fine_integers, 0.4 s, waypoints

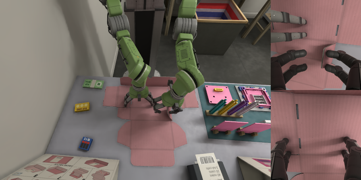R 521 -66 14, 1 0 -100, 1 100 0, 126, tips 18 -74 147, 18 75 146, -18 75 146, -18 -74 146. L 590 56 54, 0 -19 -98, 0 98 -19, 40, tips 18 29 131, 18 -28 130, -18 -27 130, -18 29 131. Base. Camera 864 -86 661, -55 1 -84, 3 100 -1
52105,-6568,1450,94,31335,-46,12610,1845,-7426,14687,1842,7468,14628,-1842,7461,14627,-1842,-7387,14625,59010,5624,5428,48,31275,-2959,4030,1839,2868,13056,1842,-2762,13045,-1842,-2735,13049,-1842,2898,13059,0,0,0

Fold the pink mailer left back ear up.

51685,-6579,183,15,31411,-33,12610,1831,-6837,14928,1842,7742,14534,-1842,7183,14735,-1842,-7092,14817,58946,3119,2842,40,31278,-3007,3924,1839,2770,13154,1842,-2778,13001,-1842,-2751,13006,-1842,2836,13046,-1,9,2
